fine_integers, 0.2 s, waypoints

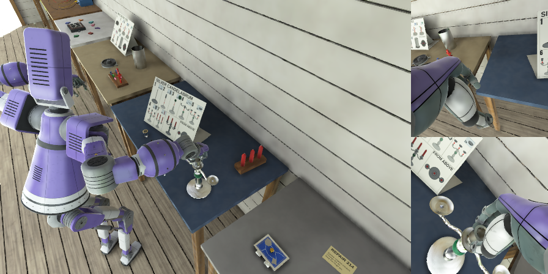R 224 -572 210, -1 0 -100, 100 -5 -1, 22, tips 14 28 124, 24 65 125, 6 66 125, -10 41 57. L 381 265 252, 4 -34 -94, -100 -9 -1, 37, tips 15 -11 124, 15 -82 125, 6 -44 74, -10 -40 66. Base. Camera -386 -907 1035, 65 31 -70, 43 -90 -1
22410,-57181,21025,-22692,-21629,53,2223,1446,2807,12373,2437,6507,12510,609,6553,12486,-981,4126,5737,38062,26462,25215,21303,-19515,3834,3686,1515,-1100,12391,1549,-8195,12547,640,-4375,7426,-998,-3991,6581,0,0,0

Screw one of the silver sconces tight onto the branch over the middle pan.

22474,-57176,21102,-26227,-17244,66,737,1744,5398,11474,2210,5252,12066,564,5354,12028,-980,4166,5696,38103,26444,25206,21296,-19511,3838,3688,1512,-1107,12392,1550,-8211,12548,642,-4381,7381,-1003,-4052,6503,-11,-19,-1
